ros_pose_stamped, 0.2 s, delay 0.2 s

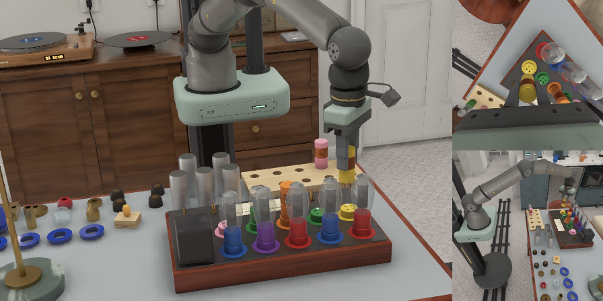R 709 179 166, -1 -1 -100, 71 -70 0, 30. Base. Camera 1767 -186 675, -91 11 -39, 15 99 -7
pose: {position: {x: 0.7094, y: 0.1792, z: 0.1664}, orientation: {x: 0.923, y: 0.384, z: -0.006, w: 0.001}}
gripper: {position: 0.0298}
base: {forward: 0.0000, left: 0.0000, turn_left: 0.000}

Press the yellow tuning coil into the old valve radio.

pose: {position: {x: 0.7210, y: 0.1819, z: 0.1358}, orientation: {x: 0.923, y: 0.384, z: -0.001, w: 0.002}}
gripper: {position: 0.0007}
base: {forward: 0.0000, left: 0.0002, turn_left: 0.000}
